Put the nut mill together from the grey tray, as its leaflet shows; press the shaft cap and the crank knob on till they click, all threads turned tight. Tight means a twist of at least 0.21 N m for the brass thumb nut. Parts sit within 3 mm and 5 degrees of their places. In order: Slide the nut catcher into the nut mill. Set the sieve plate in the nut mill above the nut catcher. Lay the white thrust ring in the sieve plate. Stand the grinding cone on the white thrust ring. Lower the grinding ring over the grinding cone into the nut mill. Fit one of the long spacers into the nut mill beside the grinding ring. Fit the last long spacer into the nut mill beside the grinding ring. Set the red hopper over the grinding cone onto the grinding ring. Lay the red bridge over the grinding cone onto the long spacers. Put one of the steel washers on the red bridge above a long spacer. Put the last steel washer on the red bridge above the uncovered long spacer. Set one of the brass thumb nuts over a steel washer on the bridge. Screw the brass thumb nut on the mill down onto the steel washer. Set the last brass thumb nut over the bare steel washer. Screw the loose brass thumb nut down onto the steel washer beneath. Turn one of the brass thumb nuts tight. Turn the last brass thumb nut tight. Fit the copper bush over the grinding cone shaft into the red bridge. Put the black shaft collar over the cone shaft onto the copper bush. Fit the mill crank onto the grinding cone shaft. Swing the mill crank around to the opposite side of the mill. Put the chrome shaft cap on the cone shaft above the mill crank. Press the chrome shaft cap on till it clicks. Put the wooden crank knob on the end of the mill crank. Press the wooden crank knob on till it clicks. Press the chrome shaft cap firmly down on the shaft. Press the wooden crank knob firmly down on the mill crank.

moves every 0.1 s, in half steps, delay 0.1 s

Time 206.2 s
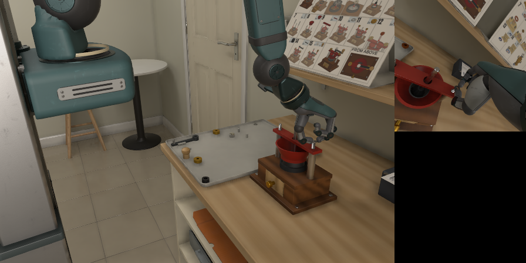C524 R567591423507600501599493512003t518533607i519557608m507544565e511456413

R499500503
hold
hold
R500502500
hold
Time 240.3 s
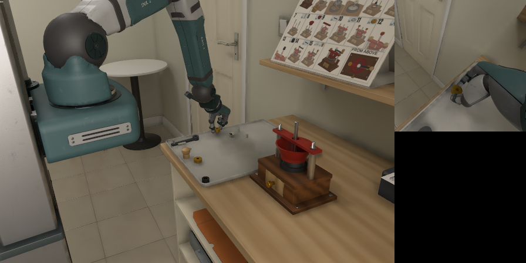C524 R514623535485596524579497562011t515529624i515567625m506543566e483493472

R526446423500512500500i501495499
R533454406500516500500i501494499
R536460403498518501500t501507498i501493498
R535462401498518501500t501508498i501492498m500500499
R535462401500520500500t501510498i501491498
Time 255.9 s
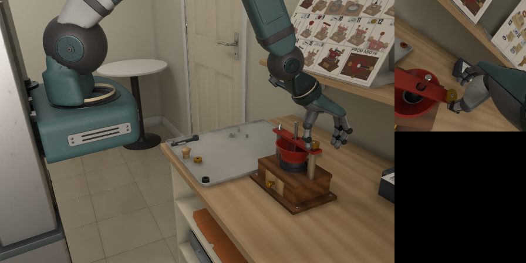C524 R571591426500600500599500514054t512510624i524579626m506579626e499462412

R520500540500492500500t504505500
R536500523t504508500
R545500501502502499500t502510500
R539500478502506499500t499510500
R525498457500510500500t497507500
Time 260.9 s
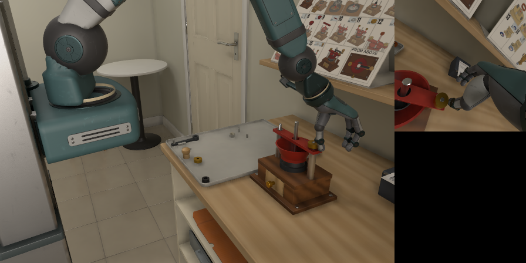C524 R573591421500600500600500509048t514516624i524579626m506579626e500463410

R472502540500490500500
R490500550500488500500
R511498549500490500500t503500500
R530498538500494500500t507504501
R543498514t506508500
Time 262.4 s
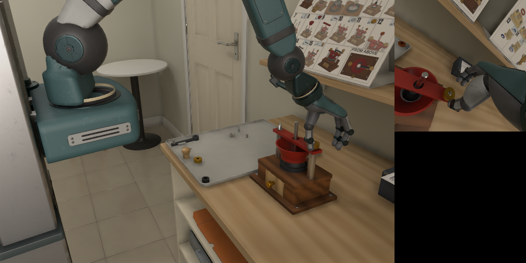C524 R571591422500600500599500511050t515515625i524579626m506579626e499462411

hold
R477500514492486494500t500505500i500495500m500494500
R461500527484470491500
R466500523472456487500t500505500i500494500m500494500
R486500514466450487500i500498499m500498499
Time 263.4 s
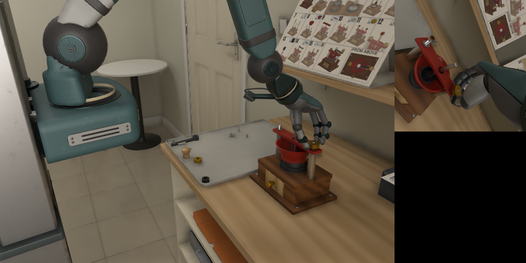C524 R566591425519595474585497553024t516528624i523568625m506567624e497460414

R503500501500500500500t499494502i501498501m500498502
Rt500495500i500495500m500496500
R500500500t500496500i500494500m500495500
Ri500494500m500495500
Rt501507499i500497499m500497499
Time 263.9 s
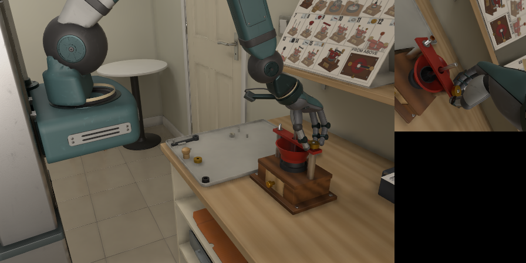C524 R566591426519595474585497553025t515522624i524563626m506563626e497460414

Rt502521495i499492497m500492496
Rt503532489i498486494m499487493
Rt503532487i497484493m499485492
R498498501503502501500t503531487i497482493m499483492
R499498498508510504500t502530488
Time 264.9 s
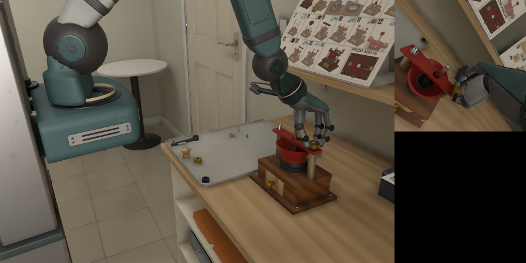C524 R566591426507599488595497532017t514529623i525560625m506563625e497460413

R500498494523532505500
R500498494523532505500
R500498494523532505500
R499500492524532502500t506530488i496485494
R497500492523532500500
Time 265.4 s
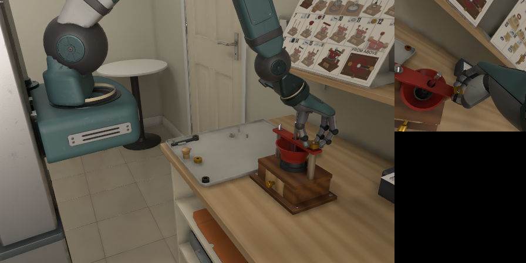C524 R566591426503600507600497504017t513529623i524560625m506563625e497460412

R497500492523532500500
R497500492525532498500
R495500491525530498500
R495502493522526496500
R495502493518520496500
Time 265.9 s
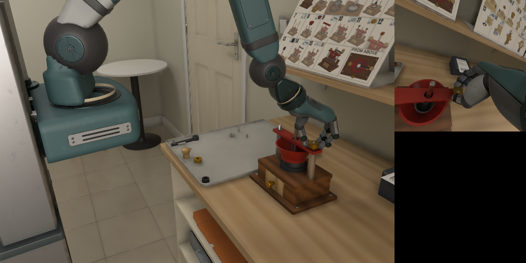C524 R566591425509596526598496478017t514529623i523560625m506563625e498461411

R495500493510512499500
R496500495504506501500
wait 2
Rt505523492i498488496m500486494
Rt502508498i499496499m500495499
Rt500499500i500501500m500501500
Rt500497500i500503500m499503500
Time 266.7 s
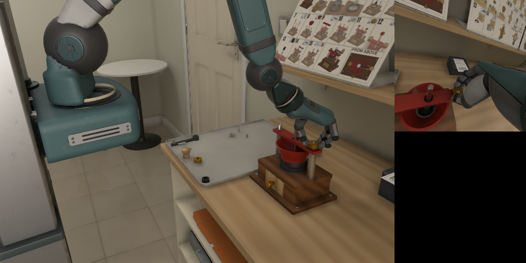C524 R566590425512595529596496473019t514529624i524561626m506564625e498461411

Rt500495500i500504500m499504500
Rt501492500i500510499m500508499
Rt501494501i499510499m501506500
Rt501497501
Ri500502500m501500500
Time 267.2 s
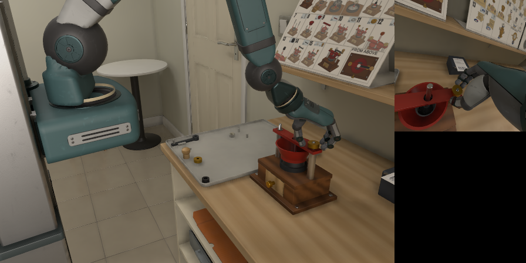C524 R566591425512595529596497472037t514520624i523574625m506573625e498461410

Ri500499501
hold
Ri500499500
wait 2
R485474495
R466452489i500501500m500501500
R435458495498496501500
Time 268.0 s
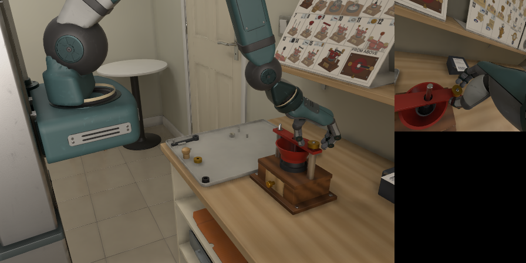C524 R564587424512595529596496472036t515521625i523572625m507572625e493457410

R410486508494490502500
R409518536492478501500
R417538559489470500500
R423548572488464502500
R429548574488462502500
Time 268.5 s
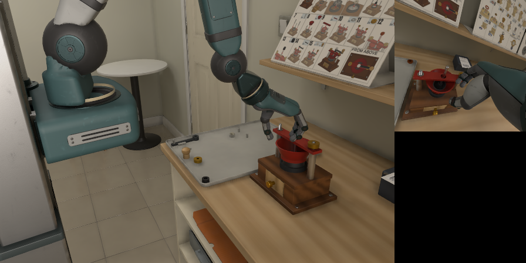C524 R541590433507597523600495493037t515521625i523573625m507573625e490455415

R431546575489462500500
R433546575491462499500
R434546572491462499500
R435544569491462499500
R435542569491462499500
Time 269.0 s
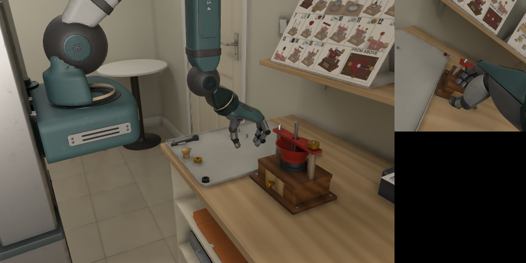C524 R524602450501599515596495527037t515521625i523573625m507573625e495464430

R437542569493462498500
R439542566492462496500
R438540564492462496500
R438540564492462496500
R439540562492462496500
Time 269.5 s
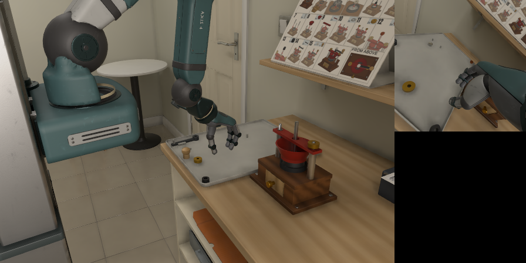C524 R510612465500600508583496556037t515521625i523573625m507573625e494474449

R444536558494466496500
R450530551495470498500
R462522537497478499500
R474516524497486499500
R486508514
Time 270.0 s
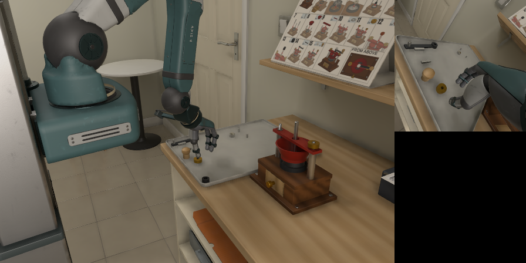C524 R498620477502600502565497576037t515521625i523573625m507573625e488481461

R494502506500498500500
hold
hold
R500500500500500500500
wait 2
R491518510500496500500
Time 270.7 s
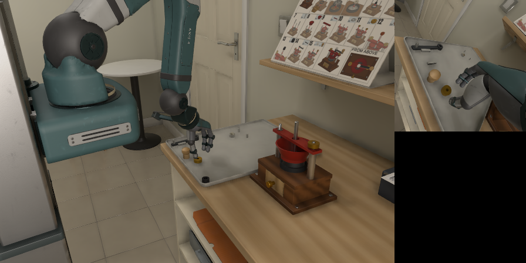C524 R497620478502600502564497577037t515521625i523573625m507573625e488481461

R483536519500492500500
R484542514
R492532507
R498518501
hold
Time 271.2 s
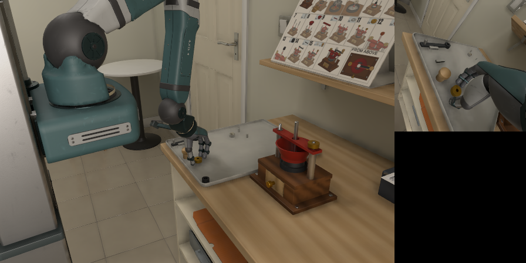C524 R494628480502600503561497579037t515521625i523573625m507573625e488490466

hold
Rt501506500i500496500m500495500
hold
Ri500496500
Rt500505499i500496500m500495500
Rt500505499i500496500
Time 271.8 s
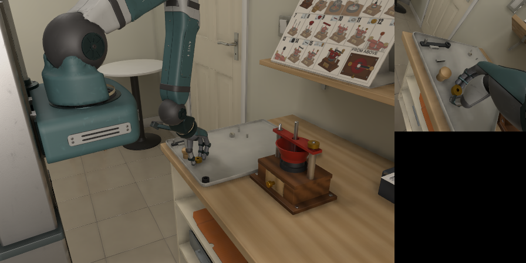C524 R494628480502600502561497579027t515526625i523569625m507568625e488490467

Rt500504500i500496500m500495500
Rt500498500i500496500m499500500
Rt500499500i501500500m499500500
Rt500505499i500499500m500498499
Rt501511498i499497499m500495499
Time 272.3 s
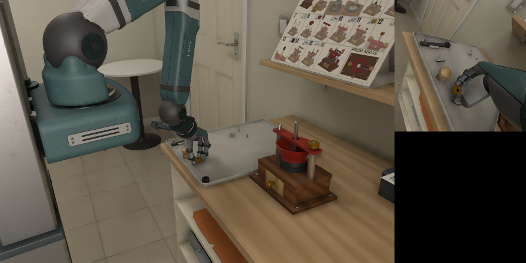C524 R494628481502600502561497579024t515527624i524566625m506565625e488490467

Rt500507498i499497499m500497499
Rt500506499i499496499m500496499
Rt500507498
Rt500508498i500495499m500495498
Rt500509498
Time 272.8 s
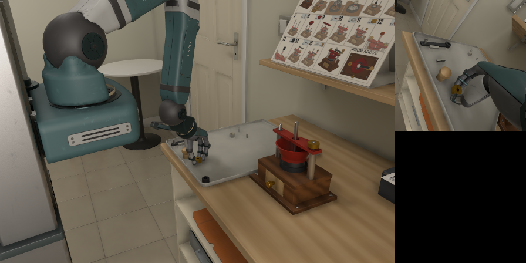C524 R494629480502600503561497579020t515529624i523565625m506564625e488490467

R500494500
R506466498t501509498i499495499
R516438492500504500500t501510498
R544426480500514500500
R570428469500522500500t501511497i499494498m500495498
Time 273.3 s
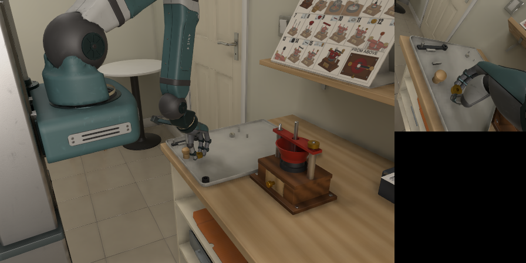C524 R498618479502600502564497576020t515529624i524565625m506564625e487479460

R587432463500526500500t501512496m500494498
R592436461500526500500
R594438459500526500500
R595438458500524500500
R595438458500524500500
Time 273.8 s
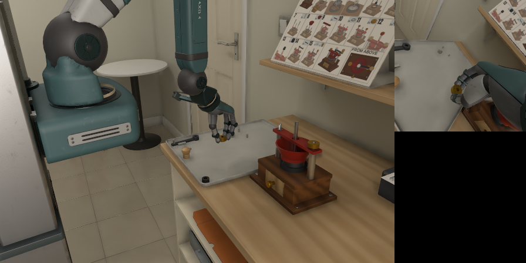C524 R519603470502600502579497561019t515530624i524565625m507563625e488463440

R593438457500522500500
R593438457499520498500
R595440456499520498500
R587450459500518500500
R578462464500516500500
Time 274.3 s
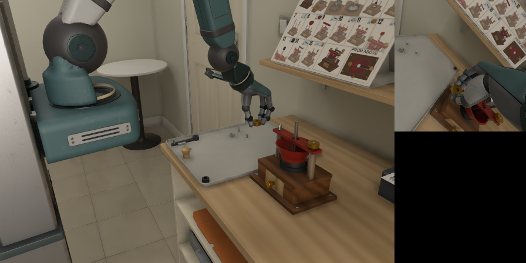C524 R543587460503600502589497545019t515530624i524565625m507563625e485455426

R556486474500510500500
R534504482499506498500
R516510490
hold
hold
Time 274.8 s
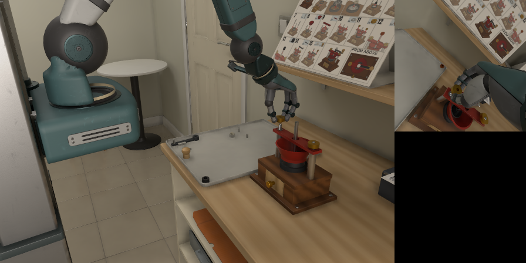C524 R553585455503600501592496539019t515530624i524565625m507563625e488456424

hold
hold
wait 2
R499504498
R499510498
R499512498
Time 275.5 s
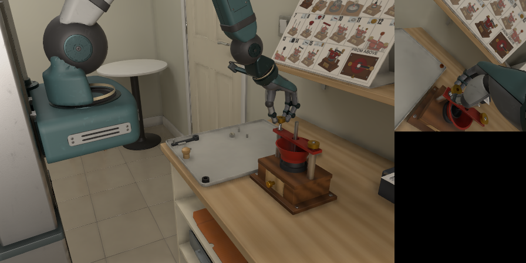C524 R553586455504600501592496538019t515530624i524565625m507563625e489456424

R500510500
R500506500
hold
hold
hold
R500504500
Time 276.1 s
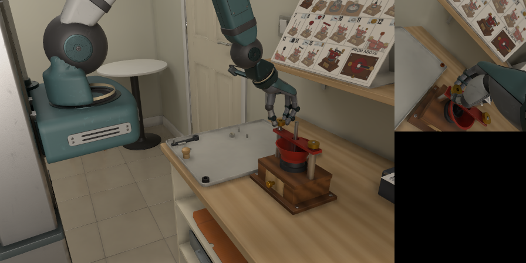C524 R553588455504600501592496538019t515530624i524565625m507563625e490457425

R500508500
R500510500t500511497
R500508500
hold
hold
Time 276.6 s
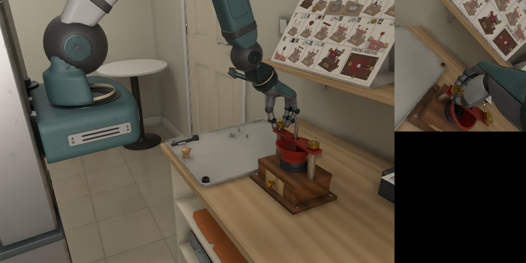C524 R553589455504600501592496538021t515528624i524565625m507564625e491458425

Rt500509498i500496499m500496498
Rt500503500i500499500m500498500
Rt500499500i500501500m500501500
Rt500497500i500503500m500503500
Rt500495500i500505500m500505500
Rt500485500i500515500m500516500
Rt500488500i500512500m500514500
Rm500509500
hold
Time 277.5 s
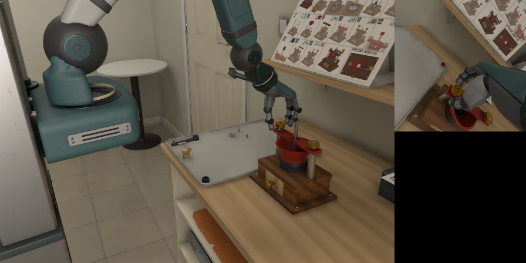C524 R553590455503600501592496539049t515515624i524579625m507579625e491458425

hold
hold
hold
R514502516499498504500
R527502535498496507500
R532502544498494505500
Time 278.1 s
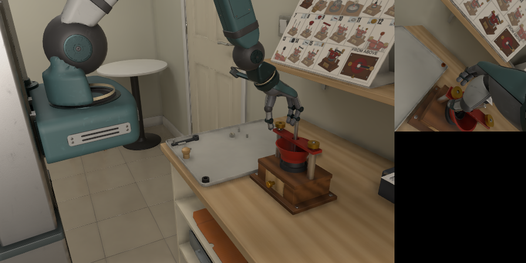C524 R556590460500600500592500540052t515513624i524580625m507580625e492460427

R530502538499494503500
R536498519500498500500t500504500
R542500500501504497500t499506500
R537500478501508497500t497507500
R525500462500508500500t493506500
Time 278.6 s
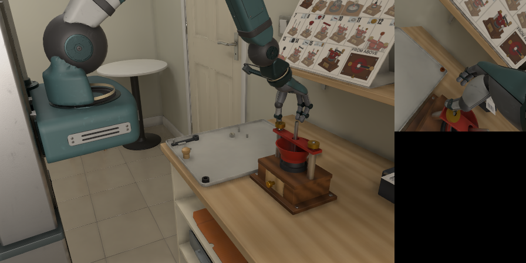C524 R564590462500600500592500539049t521516624i524580625m507580625e496463428

R500502453500508500500t492502500
R479502459500506500500t493498500
R463500479500500500500t496496500
R458500500500496500500t498495500
R465500521500492500500t501496500
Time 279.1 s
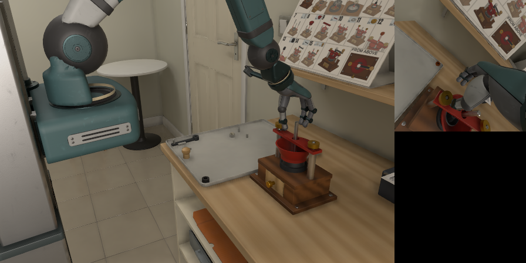C524 R560590455500600500593500536047t509518624i524580625m507580625e494461425

R477500538500490500500t505496500
R499500545500492500500t507497501
R519500542500494500500t509502501
R536500523500500500500t507505500
R543500502500504500500t504508500
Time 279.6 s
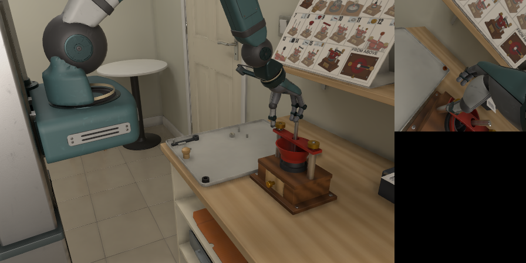C524 R560590463500600499591500542056t518508625i524580625m507580625e494462429

R539500478502508499500t500509500
R527498461501510497500t496508500
R503500454500508500500t493504500
R482502460500504500500t491499500
R465502478t492495500
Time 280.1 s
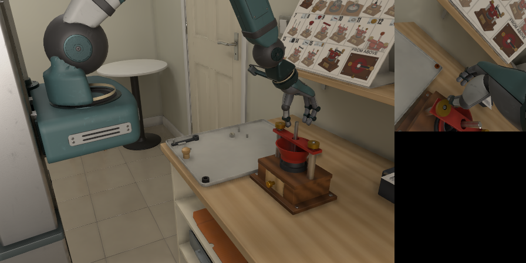C524 R563590454500600500594500535041t515523624i524580625m507580625e496462425

R457502498500496500500t495491500
R461502522500492500500t499490500
R475502538500490500500t503490501
R496500544500492500500t507495501
R518500540500494500500t508500501
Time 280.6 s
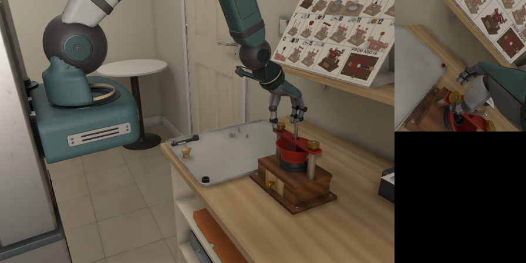C524 R557590461500600500591500541057t512507624i524580625m507580625e493461428

R536500523500500500500t507504500
R546500503500504500500t504507500
R539500478500508500500t500509500
R527500461500510500500t496509500
R503500454500508500500t493505500
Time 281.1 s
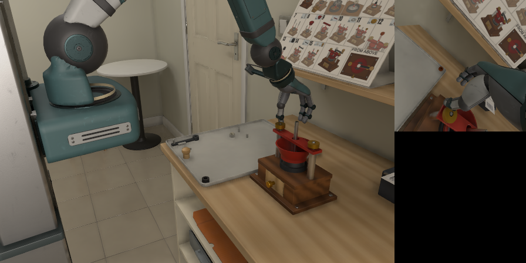C524 R565590459500600500593500537046t524518624i524580625m507580625e496463427

R482502460499504498500t491499500
R462502477t491495500
R455502499500496500500t494491501
R461502522500492500500t497490501
R475502538500490500500t502491501
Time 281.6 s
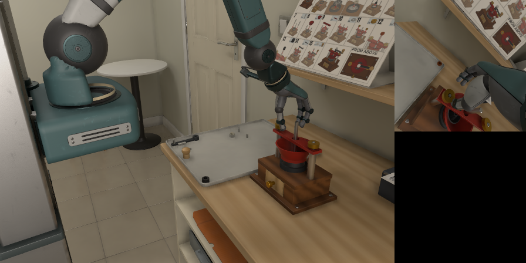C524 R558590456500600500593500538049t508515624i524580625m507580625e493460426

R496500544500492500500t506495501
R518500540500494500500t508500501
R536500523500500500500t507504500
R546500503500504500500t505508500
R540498480500508500500t501510500
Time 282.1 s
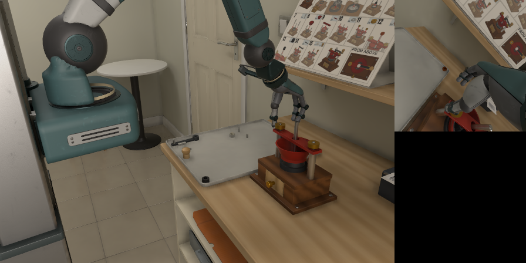C524 R562591463500600500591500541057t521507625i524580625m507580625e495463429

R527498461500510500500t495510500
R503500454500508500500t493505500
R482502460499506498500t491499500
R465504478499500498500t492495500
R456504496t494492500
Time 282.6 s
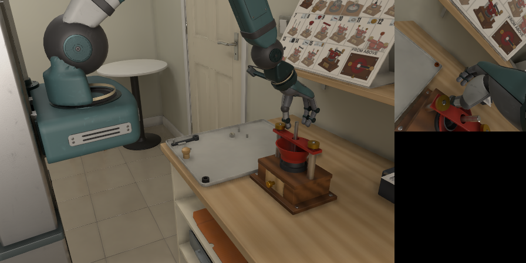C524 R562590454501600500594499535041t514523624i524580625m507580625e495462425

R469502502t498490500
R486500503500498500500t502490500
R498500501t504493500
Rt504498500
Rt503501501
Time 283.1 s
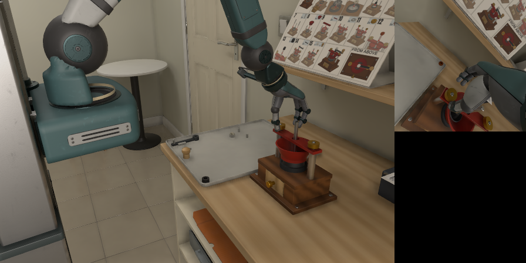C524 R558591455501600500593500537053t514511624i524580625m507580625e494461425

Rt502503501
R497500510500498500500
R488500527500494500500
R493500541500492500500
R508500546500492500500t503504500
R526500533t504506500
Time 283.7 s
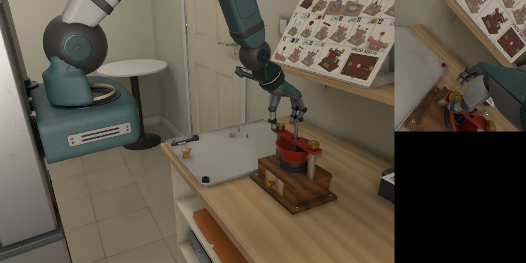C524 R557591460500600500591500541055t513509625i524580625m507580625e493461428

R541500513500502500500t502508499
R542500487500506500500t500508499
R536498464500510500500t497507499
R516500450500510500500t495503500
R493502445500510500500t494499500
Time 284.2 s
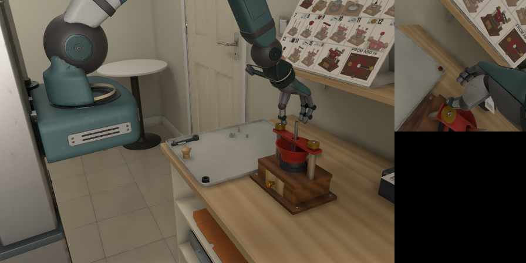C524 R566590459500600500593500537045t518519624i524580625m507580625e496463426

R474500462t497497500
R459500491500498500500t499496500
R458500519500492500500t500496501
R467500539500488500500
R488500549500488500500
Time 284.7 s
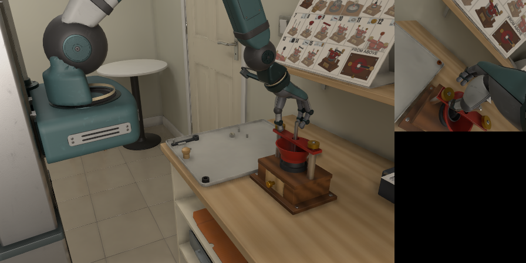C524 R558591455500600500593500537051t513514624i524580625m507580625e493460426

R510500547500492500500t503502500
R528500532t503504500
R541500513502502499500t502507500
R543500489500506500500t499507499
R537498466500510500500t496507499
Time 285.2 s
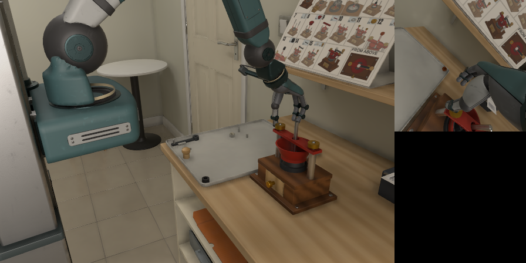C524 R562591463500600500591500541053t521511625i524580625m507580625e495463429

R520498448500510500500
R499500443500510500500t489505500
R473502459t489499500
R457500492499498498500t495497500
R461500510499494498500t498496500
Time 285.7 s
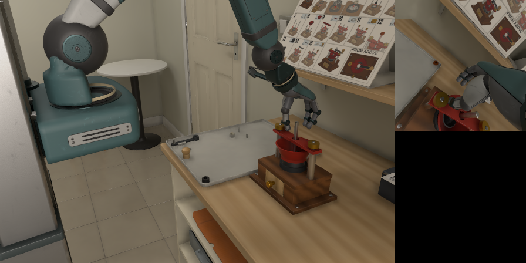C524 R561591453500600500594500534046t514518624i524580625m507580625e495461424

hold
R496500501
Rt501499500
hold
hold
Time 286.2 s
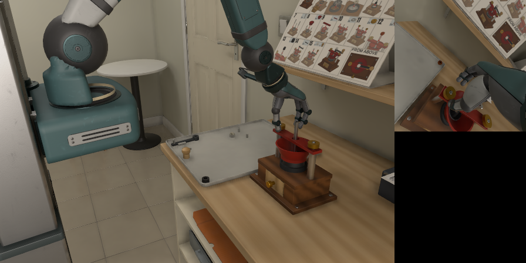C524 R558591454501600500593499536050t515515624i524580625m507580625e494460425

R493500524500494500500
R488500544500490500500
R499500551500490500500
R517498543500494500500t503504501
R535498522t503506501
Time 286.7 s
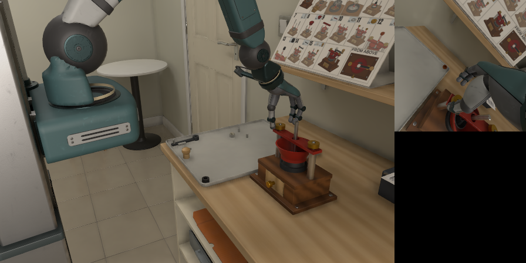C524 R559591463500600500591500542054t517510624i524580625m507580625e494462429

R542500500500504500500t501507500
R538500476500508500500t498505500
R529500456500510500500t494505500
R506502445500510500500t492502500
R484502448500508500500t494498500
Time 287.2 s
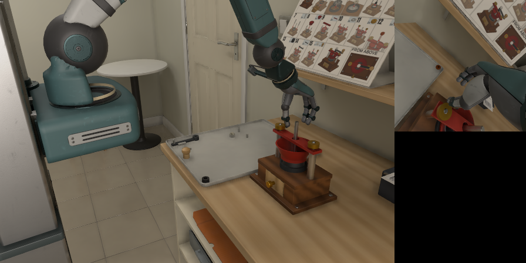C524 R566591456500600500593500536046t516518625i524580625m507580625e496463426

R464500477500502500500t498497500
R455500505500496500500t500496500
R462500530500490500500t501497500
R476500547500488500500t502498500
R498500549500490500500
